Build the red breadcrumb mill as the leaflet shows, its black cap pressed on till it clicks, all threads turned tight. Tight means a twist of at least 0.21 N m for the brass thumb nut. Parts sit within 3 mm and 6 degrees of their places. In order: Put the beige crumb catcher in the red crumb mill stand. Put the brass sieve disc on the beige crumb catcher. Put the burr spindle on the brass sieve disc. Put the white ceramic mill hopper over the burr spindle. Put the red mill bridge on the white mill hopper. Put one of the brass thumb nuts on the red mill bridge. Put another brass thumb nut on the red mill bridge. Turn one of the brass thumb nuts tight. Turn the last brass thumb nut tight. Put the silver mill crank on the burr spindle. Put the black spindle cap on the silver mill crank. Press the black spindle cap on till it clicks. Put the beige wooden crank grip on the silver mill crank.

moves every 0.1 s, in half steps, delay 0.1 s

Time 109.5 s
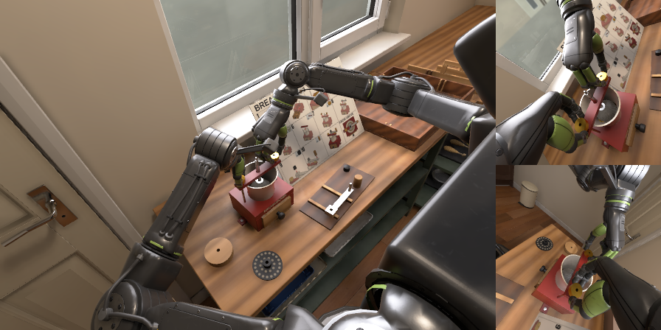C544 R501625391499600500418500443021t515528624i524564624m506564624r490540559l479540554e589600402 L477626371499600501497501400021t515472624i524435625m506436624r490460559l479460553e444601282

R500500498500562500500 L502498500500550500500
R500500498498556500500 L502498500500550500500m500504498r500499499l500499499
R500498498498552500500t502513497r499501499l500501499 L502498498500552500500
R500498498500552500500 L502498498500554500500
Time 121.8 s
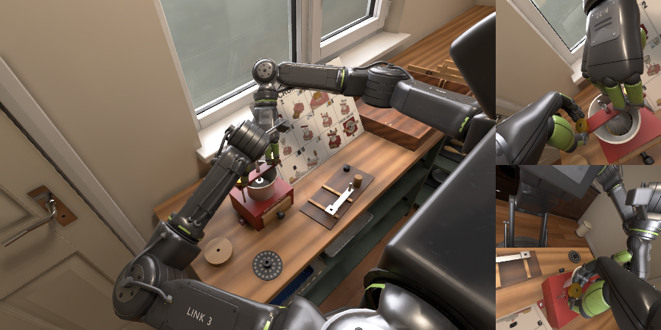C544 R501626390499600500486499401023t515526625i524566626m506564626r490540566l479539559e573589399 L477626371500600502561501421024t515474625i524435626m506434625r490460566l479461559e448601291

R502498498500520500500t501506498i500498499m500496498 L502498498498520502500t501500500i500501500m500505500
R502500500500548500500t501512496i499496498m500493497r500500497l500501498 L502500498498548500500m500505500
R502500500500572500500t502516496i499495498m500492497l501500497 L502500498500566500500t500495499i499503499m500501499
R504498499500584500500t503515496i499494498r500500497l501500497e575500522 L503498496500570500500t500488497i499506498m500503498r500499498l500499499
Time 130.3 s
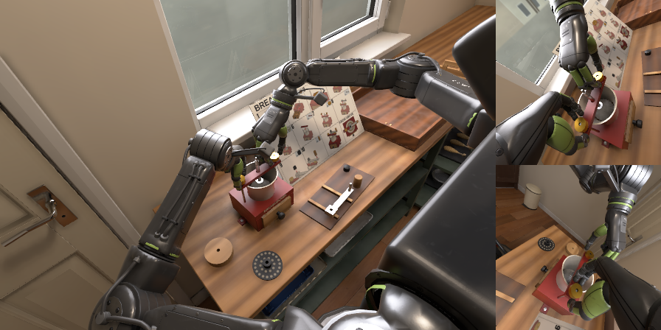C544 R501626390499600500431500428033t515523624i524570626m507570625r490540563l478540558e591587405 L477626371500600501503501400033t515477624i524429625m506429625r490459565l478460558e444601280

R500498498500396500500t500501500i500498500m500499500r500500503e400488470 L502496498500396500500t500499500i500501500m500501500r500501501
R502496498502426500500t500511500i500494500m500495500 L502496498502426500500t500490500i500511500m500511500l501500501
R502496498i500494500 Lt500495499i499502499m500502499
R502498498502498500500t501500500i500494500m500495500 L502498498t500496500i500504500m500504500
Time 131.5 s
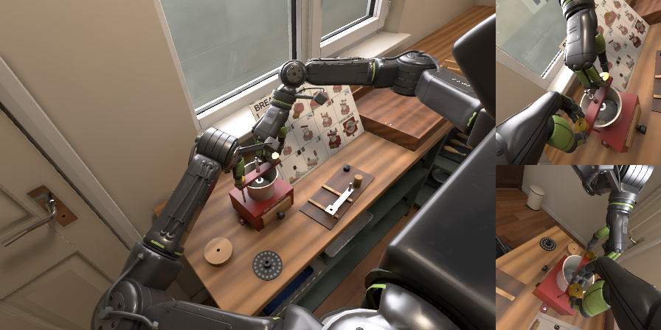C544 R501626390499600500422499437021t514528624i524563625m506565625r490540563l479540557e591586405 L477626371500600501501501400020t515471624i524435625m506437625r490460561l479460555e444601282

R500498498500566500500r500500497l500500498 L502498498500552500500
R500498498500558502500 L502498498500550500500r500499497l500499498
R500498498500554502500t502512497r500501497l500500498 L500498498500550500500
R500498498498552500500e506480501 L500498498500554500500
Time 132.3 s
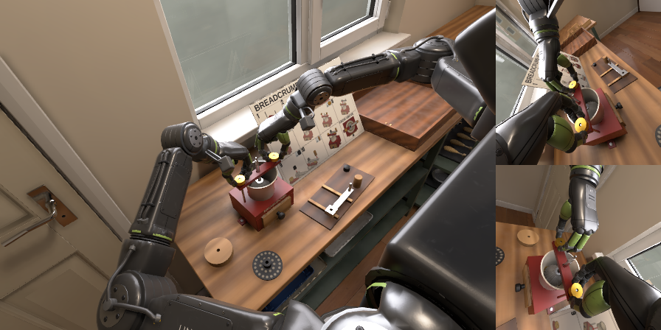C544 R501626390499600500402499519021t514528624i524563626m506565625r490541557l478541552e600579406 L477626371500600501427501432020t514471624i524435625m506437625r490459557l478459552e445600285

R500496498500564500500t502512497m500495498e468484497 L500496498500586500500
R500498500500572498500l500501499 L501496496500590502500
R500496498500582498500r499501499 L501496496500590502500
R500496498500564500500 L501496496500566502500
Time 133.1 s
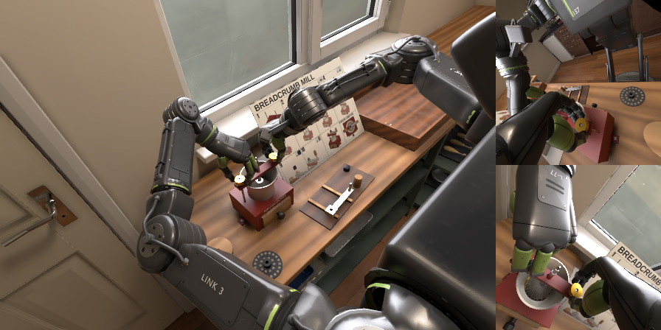C544 R501626390498600500439499579021t514528625i524563625m506565625r490543556l478542551e587576404 L477626371500600501401500512020t514471624i524435625m506437625r490458556l478458551e456595306

R502496498500498500500t501506499i500497499m500497499 L499496496500498500500t501494498i499504499m500503499
R502496498500496500500t500499500i500500499m499500500r500499500 L501498496500496500500t500501500i500499500m500499500r500501500
R500498498500470498500t500498500i500502500m500502500 L501498496502468502500t500502500i500498500m500498500r500501500e482506473
R500500498498428498500t500496500i500504500m500505500 L499498496502428502500t500504500i500496500m500496500
R503500496498408500500t500496499i500506500r500499502l500499502 L501498496500408500500t501505500i500494500m500494500r500501502l500501502
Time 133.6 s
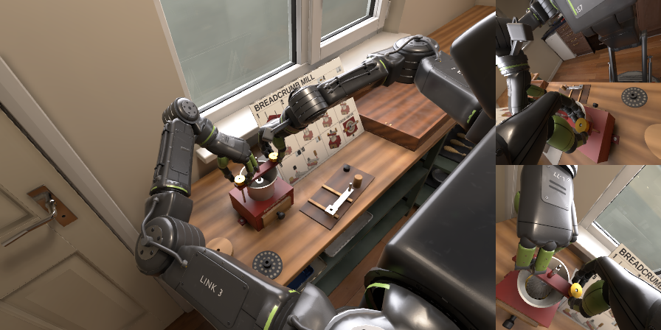C544 R501626390499600500432499573024t515526625i524564625m506565625r490542556l478542551e589576404 L477626371500600501400500502024t514473624i524434625m506435625r490458556l478458551e454596303

R502498498500408502500m500504500r500497503l501498503e552498504 L502500498500408498500i500496500m500494500r500501504e465518426
R500498498500412502500r500499506l501498506 L502498500502412498500t501502500i500499500m500496500l501502505
R500498500500416502500r500499504 L500498498502418498500m500499500r500501506l501503504
R500498498500420502500t500501500r500500503 L500498498502420498500l501501505
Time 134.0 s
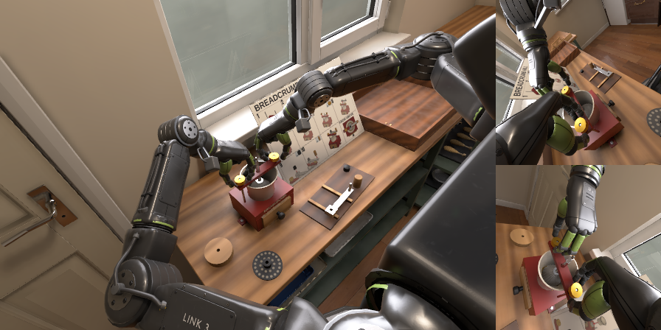C544 R501626390500600500401500514033t515522624i524570625m506571625r490540560l478540554e599576406 L477626371499600501421500439034t515477624i524429625m506428625r490459560l478459554e446599288

R500498498500420500500r500500502l500500502 L502500498500420498500r500500504l500501504
R500498498500416500500r500500502l500500502e462552496 L502498498500418500500r500500502l500500502e499514484
R502498498500410502500r500500502 L502498498500412500500r500500502l500500501
R502500498500404500500r500500502 L502498498500404498500
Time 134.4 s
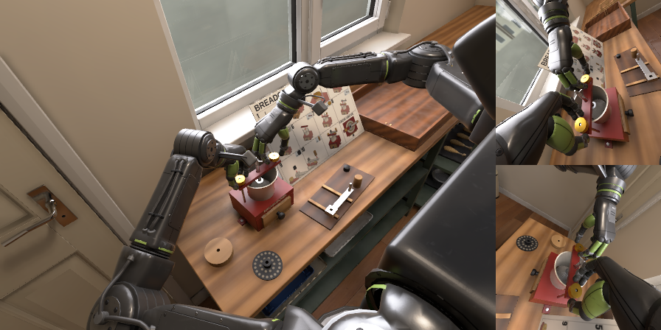C544 R501625390499600500411500455033t515523624i524570625m506571625r490540564l478539558e596584405 L477626371499600501470501405033t515478624i524430625m506429625r490460565l478461559e444601280

R500498498500400500500r500500502 L502498498500400500500
R501498496500396500500 L500496500502396500500
R502496498502410500500t500507500i500492500m500492500e411482471 L500496500502410500500t500492500i500508500m500509500e523494560
R502496498502450500500t500502500i499499500m500499500 L500496498500450500500t500497500i499501500m500501500
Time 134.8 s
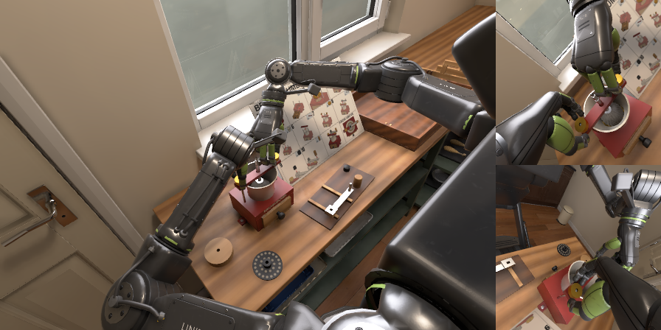C544 R501626390499600499465499406032t515523624i524570625m506571625r490540566l478539559e579588401 L477626371500600501542501409033t515478624i524430625m506429625r490460566l478461559e447602287

R502496498502488500500i500499500m500499500 Lt500499500i500502500m500502500
R503498496502504500500t500498500i500495500m500495500 L502498498500502502500i500506500m500506500
R502498498500516500500i500496500m500495500 L502498498500516500500i500505500m500505500
R500498500500542500500i500495500m500495500 L502500498498542500500m500506500
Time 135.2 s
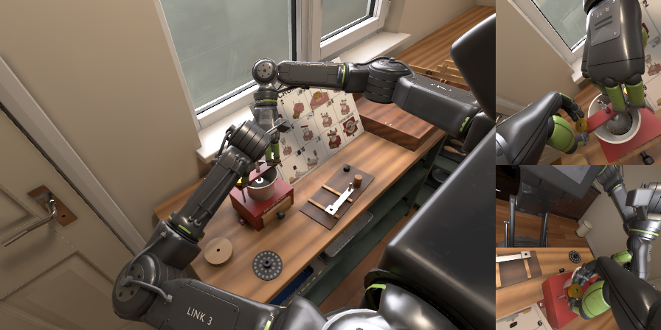C544 R501626390499600500485500401027t515525624i524566625m506567625r490540566l478539559e573586400 L477626371500600502560501420026t515475624i524434626m506434626r490460566l478461559e448601291

R502500500502568500500t500503500i499499500m500499500e566504521 L502500498498564500500t500495499i499503499m500501499
R502500498502582500500t501508499i499496499m500497499r500500498l501500499 L503498496500572500500t501490498i499506498m500503498r500499498l500500498
R504498499500586500500t501513497i499494498m500495497r500500497l501500497e572492518 L505498497500568500500t501485496i499509497m500505497r500500497l501500497
R504498499498584502500t502514497i499493498m500494497 L504498499500562500500t501487497m500506497r500500497
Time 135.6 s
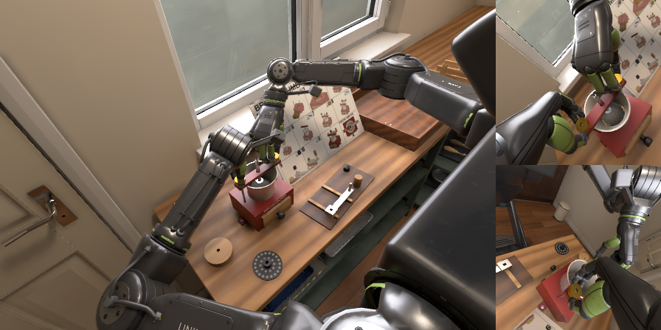C544 R501626390500600501444500417023t514526624i524564626m506563625r490540566l479539559e585586403 L477626371500600501524501403022t515473624i524435626m506437625r490460566l478461559e445600284

R502498498500578502500t503514497i499492498m500493498r500500497l501500497 L504498499500556498500r500500497l501499497
R502498498500568502500r500500497 L505498497502554498500r500500497
R503498496500560502500l500500498e528474504 L503498496502552500500r500500497l500500498
R503498496500554500500r500500497l500500498 L503496496500550500500r500500497l500500498
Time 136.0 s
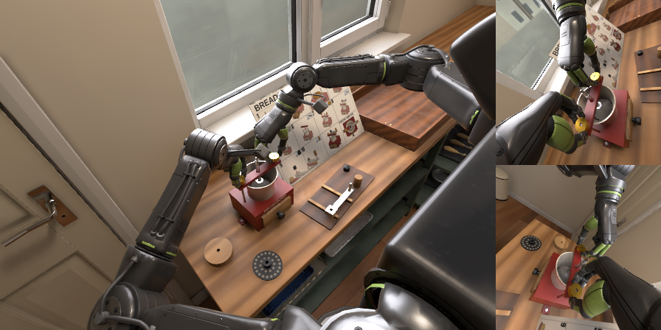C544 R501626391499600500408499462020t514527624i524563625m506562625r490540562l479540555e598583406 L477626371500600501481501402021t514472624i525436625m506437625r490460561l479460555e444600280

R503498496500552500500 L503496496500552500500
R503498496500550500500t504513497m499493497r500501497l500501498 L503498496500556500500r500499497l500499498
R503498496500550500500 L503498496500560500500
R503498496500552500500 L503496496498568500500
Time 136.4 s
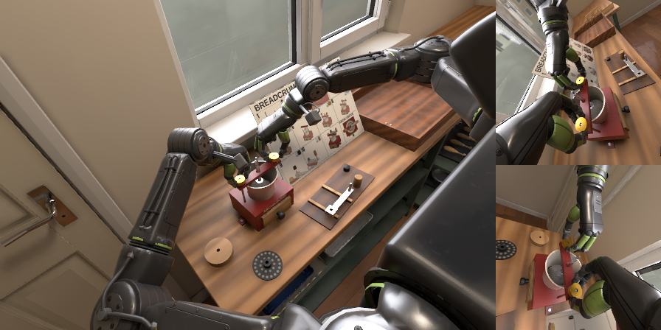C544 R501626391499600500400499500020t514527624i524563626m506562625r490540559l479540553e601578406 L477626371500600501444501417021t514472624i525436625m506437625r490460558l479460553e444600282

R503498496502556498500r500501499l500501499 L503496496498576500500t503488497r499499499l500499499
R503498496502562498500 L503496494500582500500
R501496496500568500500 L501496494500588502500t503489497r499499499
R501496496500578500500i498491497r499501499l500501499e444490493 L501496494500590502500r500499499
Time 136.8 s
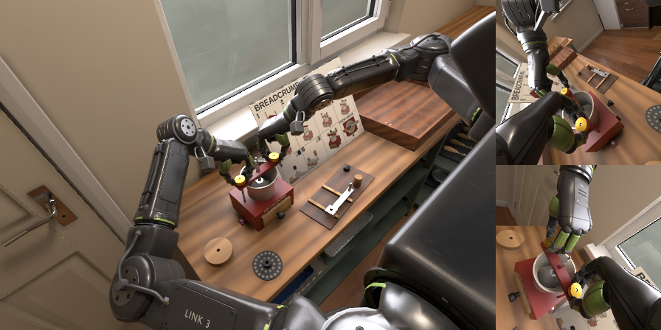C544 R501626391499600500409499541020t514528624i524563626m506562625r490541557l478541552e597577405 L477627372500600501409501459021t514472624i525436625m506437625r490458557l478459551e448599293

R501496496500574498500 L501496494500578500500i498509497r500498499
R501496496502544498500 L499496494500546500500t502488497
hold
hold
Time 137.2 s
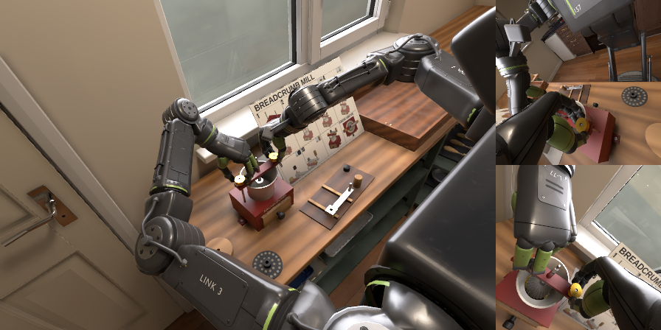C544 R501626391498600500438499578020t515527624i524563626m506562625r490542556l478542551e587575404 L478627372501600501401501511021t515472624i524436625m506437625r490457556l478458551e455595305

L501498496500500500500
R501496496500502500500
hold
hold
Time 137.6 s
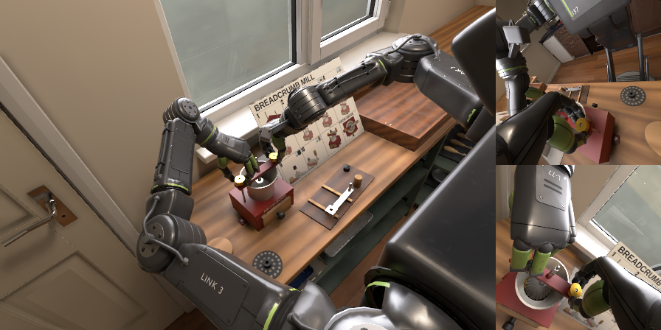C544 R501626391499600500439499579020t515527624i524563626m506562625r490542556l478542551e587575404 L478627372501600502401501512021t515472624i524436625m506437625r490457556l478458551e456595306

hold
L501498496500500500500
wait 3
R501496496500498500500t501508498i499495499m500497499r500501500 L499496496500496502500t502492498i499505499m500503499
R501496496500488500500t500501500i500499500m500499500r500501500 L499496494500488502500t500499500i500501500m500501500
R501498496500452500500t500498500i500502500m500502500r500499500 L499496494500452502500t500502500i500498500m500498500
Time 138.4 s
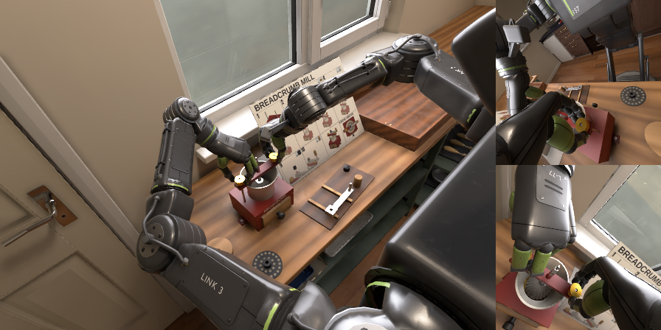C544 R501626391499600500437499578021t515527624i523564626m506562625r490542556l478542551e587575404 L478627372500600501401500510021t514472624i524435626m506437625r490457556l478458551e455595306

R501498496500418498500t500496500i500503500m500504500r500499500 L499498496500418500500t500504500i500496500m500497500
R501498496500410500500t500494500i500507500m500508500r500499501l500499501e558502507 L499498496500408498500t500505500i500496500m500496500
R500500498500414502500t500497500i500506499m500508499r500499502l501497503 L500498498502412498500t500503500m500497500
R502500500500418502500i500504499m501506499r500499506l501497504e526500500 L500498498502416498500
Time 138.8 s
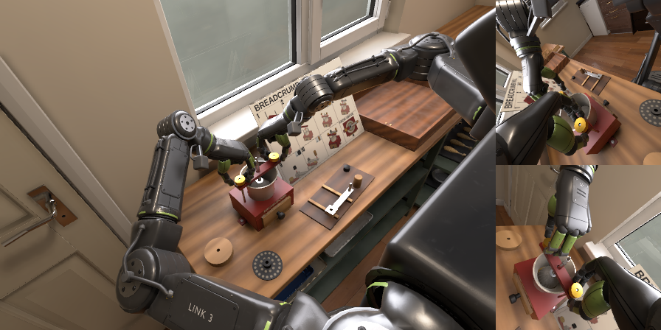C544 R501626390499600500405500532032t515522624i524569626m505568626r490541557l478542551e597576405 L477626371500600500410500455030t514477624i525431626m506433625r490457556l478458551e449599294

R502500500500418500500t500501500i500501500m501502500l501499505 L502500498500418498500t501500500i499498500m500498500r500501502l500501501
R500496500502420500500i500499500m501499500l500500503 L502498498500420500500m500498500r500502506l500502505
R500498498500418500500r500500502l500500502e476546498 L502496498502418500500r500501504l500501504
R501498496500414500500m500499500r500500502l500500502e458560495 L502498498500416498500m501499500r500502506
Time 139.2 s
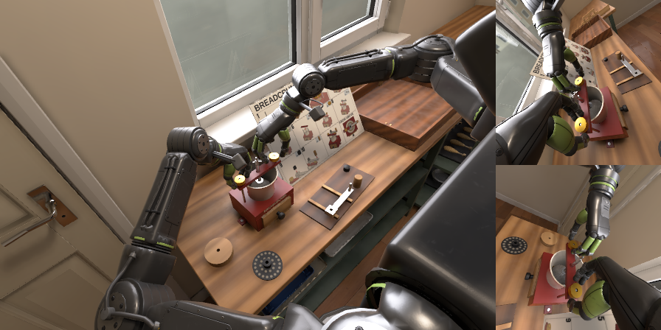C544 R501626390499600500404499472034t515523624i524571625m507571625r490540562l478540556e600578406 L477626371499600501453500412032t515477624i524429626m506430625r490458560l478460554e445601282

R502500498500410500500r500500502 L500498498500412498500r500501505l501502503
R502500498500402500500r500500502l501500502 L500500498500404500500l501502503
R500494498500396502500r500500502 L502492500502398500500r500500502l501501503
R503498496500396500500e401488472 L502498500500396500500r500500501e523498560
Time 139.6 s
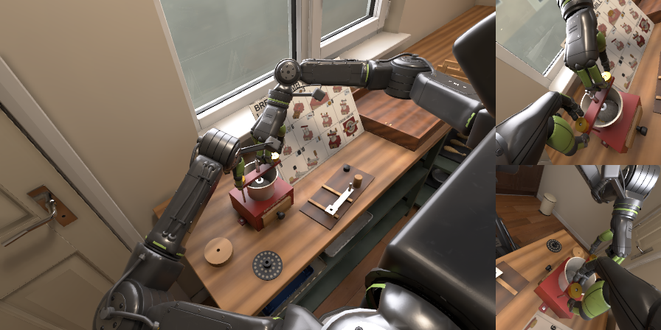C544 R501626390499600500445499417033t515523624i524571625m506571625r490540565l479539559e588587404 L477626371500600501520501402033t515477624i524429626m507430625r490460565l479462558e445601282

R502498498502422500500t500511500i500489500m500489500l500500501 L502498500500420500500t500490500i500506500m500510500l500499502
R500496500502466500500t500504499i500499500m500499500 L502496498500464500500
Rt500501500i500497500m500497500 L503498496500494502500t500494501i500506500m500505500
R503498496502504500500t500503499i500498499m500499499 L500498498500504502500t500503500i500506500m500500499
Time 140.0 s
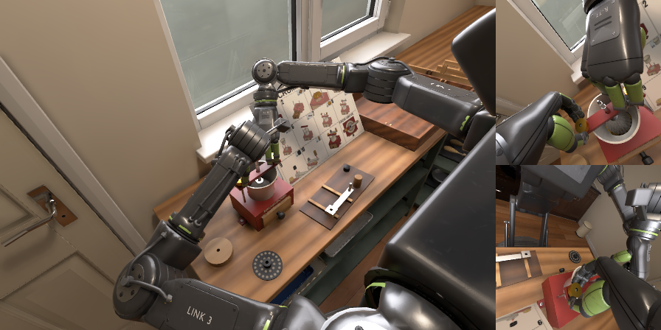C544 R501626391499600499486499401025t515526625i524567625m507566625r490540566l479539560e573585400 L477626371500600502561501420023t515473625i524434626m507435626r490460566l479461560e448601291

R503498496502522500500t501509498i499494499m500494499r500500499l500500499 L500500498498522500500t501494498i500503499m499505498l500500499
R502498498500552500500t501515496i499492498m500493498r500500497l501500497e550500518 L500500498498550500500t501488496i499504498m499508497r500500497l500500497
R502498498500574500500t502516496m499494498 L502498498500568500500t501484496i499504498m499508498l501500497
R502498498500584500500i499493498r500500497l501501497 L502498498500570500500t500484496i499505499m500507498r500500497
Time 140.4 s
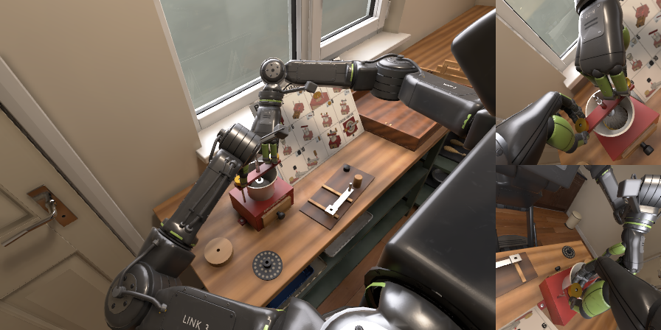C544 R501626391499600500461500408021t514527624i524564625m507564625r490540564l479539558e579585402 L477627371500600501539501408021t516473624i524436625m506437625r490460564l478461558e447601288

R500498498500586500500r500500497l501500497 L500498498500564500500t499485496r500500497l501499497
R500498498500582500500m500494498l500500498e563486510 L500498498502560500500t498487497
R500498498500574502500t503515496r500500497l500500498 L500498498500554498500t498489497i499504498m500506497r500500497
R500498498500566502500 L500498498500552498500t498490498m500506498r500499497l500500498
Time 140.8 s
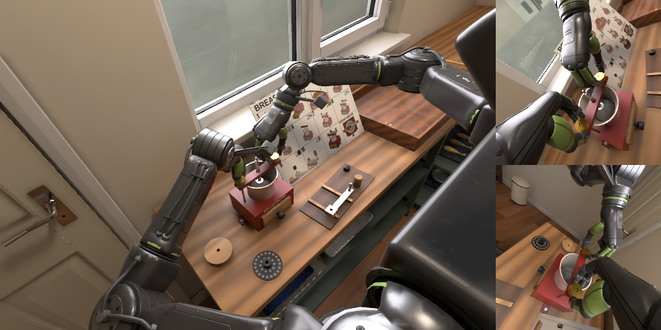C544 R501626390499600500415500448021t514528624i524564625m506564625r490540561l479540555e594584405 L477626371500600501492501400021t516472624i524436626m506436626r490460561l479460555e444600281

R502498498500558500500r500501497l500501498e524476504 L500498498500552500500t498490497l500500498
R500498498500554500500 L500498498500550500500i500504499r500499497l500500498
R500498498500552500500 L500498498500552500500
R500498498500550500500r500501498l500501498 L500498498500556502500r500499498l500499498
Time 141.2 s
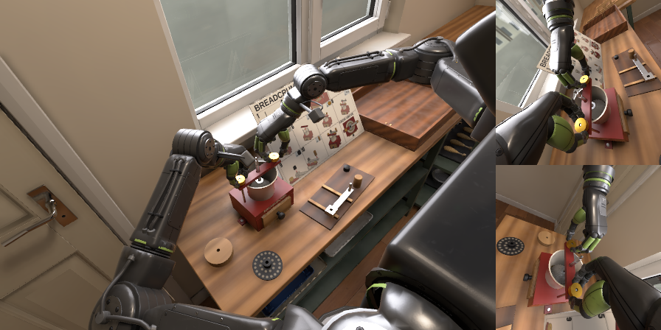C544 R501626390499600501401499489021t514528624i524564625m506564625r490541558l479541553e600579406 L477626371500600501455501411021t515472624i524436625m506436626r490459557l479460552e444600281

R500498498500552500500 L500498498500562502500
R500498498500554500500 L500498498500570500500
R500498498500558500500r499502499 L500496498500578500500
R500498498500562500500e468490497 L500496498502584502500
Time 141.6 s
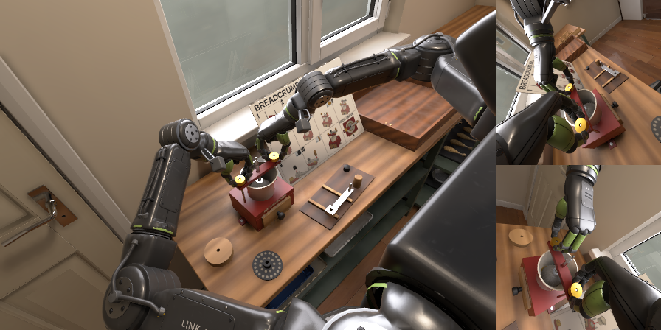C544 R501626390499600500404499528021t514528624i524564625m506564625r490542556l478541551e599577406 L477627371500600501418501443021t515472624i524436625m506436626r490458556l478459551e446600287

R500496498500570500500 L500496498502588502500
R500496498500582500500 L500496498500590502500
R500496498500568502500e449494492 L500496498500570500500
R500496498500532502500 L501496496500534500500
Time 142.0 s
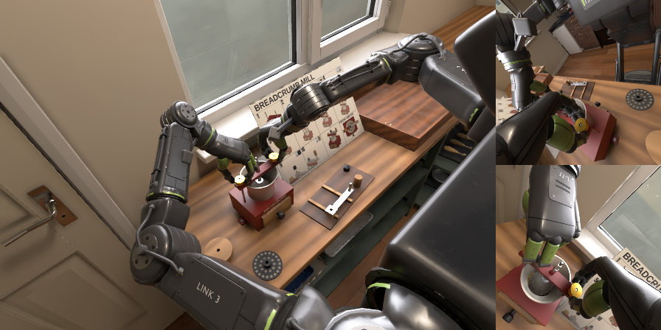C544 R501626390499600500432499574021t514528624i524564625m506564625r490543556l478541551e590575404 L477627371500600501400500504021t515472624i524436625m506436626r490458556l478459551e453596302

R500496498500508500500 L501496496t498488497i499505499m500508497r499499500l500499500
Lt498490497i499504499m500507497
Li499503499
Rt502508498i500497499m500497499 Lt499495499i500502500m500503499
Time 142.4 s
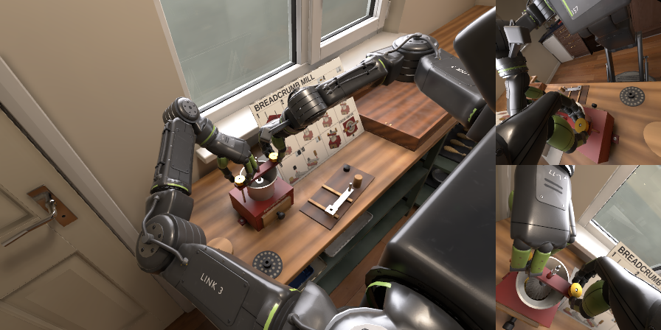C544 R501626390499600500439499579021t514528624i524564625m506564625r490543556l478541551e587575404 L477627371500600501401500512021t514472624i524436625m506436626r490457556l478458551e456595305

R500498498500496500500t500501500i500499500m500499500 L500496498500496500500t501500500i501500500m500500501r501500500l500501500
R500498498500472500500t500498500i500502500m500502500 L500498498500472500500t500502500i500498500m500498500
R500498498500434498500t500496500i500504500m500505500 L500500498500432502500t500504500i500496500m500496500e466516446
R503500496500412498500i500505500e560504508 L501500496500410500500t500505500i499494500m500493499r500501502l501500501
R503498496498410500500m500504500r500499501l500500501e550494504 L501498496502410498500t500503500i499495500r499500504l501501503
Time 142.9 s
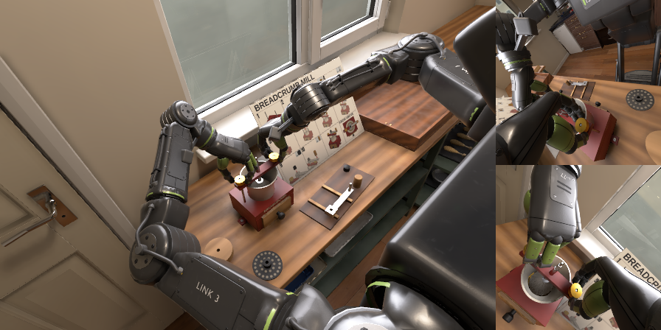C544 R501626390500600500421499562026t514525624i524566625m506566625r490543556l478541551e592575405 L477627371499600501401499487026t515475624i524433625m507433626r491457556l478459551e452596300

R502496498498414502500i500503500r500498504l500499504 L500498498502416498500m500498499r499501504
R500496500500418502500t501500500m500502500l500499503 L502498498500418500500i500499500r500502507l500502505
R500500500500420502500r500499506l501498505 L502500498500420500500l500501504
R500500500500420500500l501500503 L502498498500420498500i500501500r500501505l500500503
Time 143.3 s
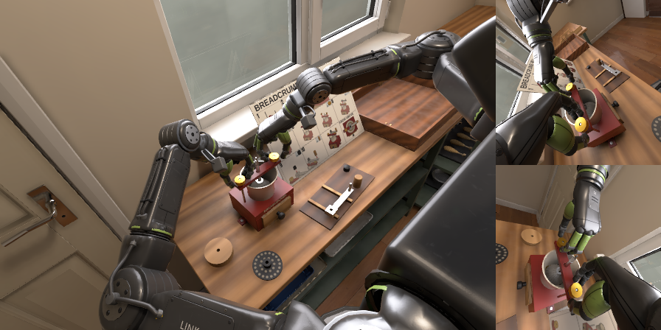C544 R501626390500600500400500502032t514523624i524570625m506570625r490541559l478541554e600576406 L477626371499600501429500430034t514477624i523429625m507428625r490459561l478460555e445600285

R500498498500416500500r500500504l500500503e468550497 L502498498500418498500l501500502e499514480
R503498496500412500500l500500502 L502498498502414500500
R503500496500406500500r500500502 L502498500502406500500l500500502
R500500498500400500500l501500501 L500500498500400498500l500500501
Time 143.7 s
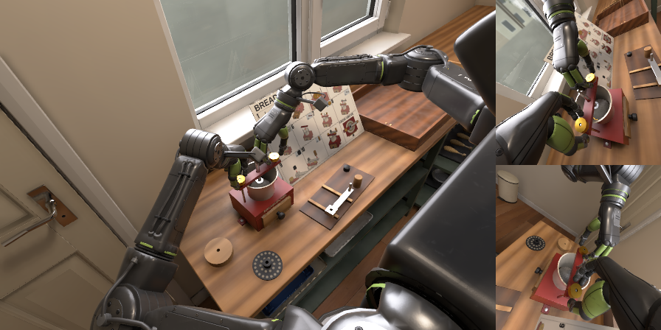C544 R501626390500600500418500443033t515523624i524570625m506571625r490541564l478540558e594584405 L477626371499600501483501401033t514478624i524429625m507429625r490460566l479461558e444601280

R500498498500398502500l501500501 L500496498500398498500
R502496498500404502500t500506500i500495500m500495500r500499501l501499501e407488471 L500496500500404500500t501494500i500506500m500506500e522492562
R502496498502440500500t500502500i500499500m500499500 L502496500500440502500t501498500i500501500m500501500
R502496498502482498500t501506499i499498500m500498500r500499500 L502498498500482502500t501494499i500503499m500503499r500500499l500500499
